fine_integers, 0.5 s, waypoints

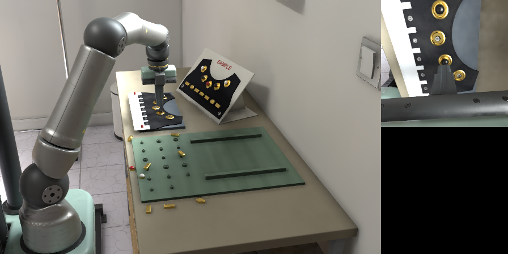R 377 416 61, 0 0 -100, 100 0 0, 0. Camera 213 -959 671, 17 87 -45, 98 -19 0
37686,41551,6106,22245,22134,3,0

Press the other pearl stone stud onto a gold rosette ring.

37696,41447,6600,22173,22210,-19,0
